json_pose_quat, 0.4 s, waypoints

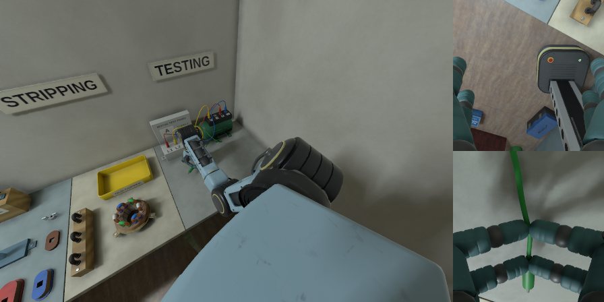R 475 -357 21, 0 0 -100, -99 -14 0, 0, tips 19 -7 108, 19 8 108, -19 7 107, -19 -7 107. L 474 309 291, 0 0 -100, 0 -100 0, 112, tips 19 66 131, 19 -66 131, -19 -66 131, -19 66 131. Base. Head -57 49. Camera 96 -64 662, 36 -55 -76, -84 -55 0
{"right": {"position": [0.475, -0.357, 0.021], "rotation": [0.002, 0.755, -0.656, -0.001], "gripper": 0.000, "thumb": [0.019, -0.007, 0.108], "index": [0.019, 0.008, 0.108], "middle": [-0.019, 0.007, 0.107], "ring": [-0.019, -0.007, 0.107]}, "left": {"position": [0.474, 0.309, 0.291], "rotation": [0.001, 1.000, 0.000, -0.001], "gripper": 0.112, "thumb": [0.019, 0.066, 0.131], "index": [0.019, -0.066, 0.131], "middle": [-0.019, -0.066, 0.131], "ring": [-0.019, 0.066, 0.131]}, "base": [0.000, 0.000, 0.000], "head": [-0.992, 0.858]}

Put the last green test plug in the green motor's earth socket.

{"right": {"position": [0.480, -0.403, 0.076], "rotation": [0.024, 0.815, -0.547, 0.188], "thumb": [0.019, 0.001, 0.102], "index": [0.019, -0.005, 0.098], "middle": [-0.019, -0.002, 0.099], "ring": [-0.019, 0.003, 0.099]}}
